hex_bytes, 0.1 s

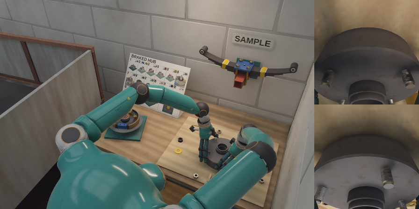R 306 974 828, -16 96 23, -78 2 -62, 126, tips 0 -85 140, 12 84 141, -12 84 141. L 225 972 900, 24 96 -13, 53 -2 85, 126, tips 0 84 140, 12 -84 140, -12 -84 140. Base. Camera 1010, -2 61 79, 100 4 0

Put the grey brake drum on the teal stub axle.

7ED8018088008008000008008008008007E97FD8007DC7FD7EE7FF8048008008000008008357E2800813801800814801800800800
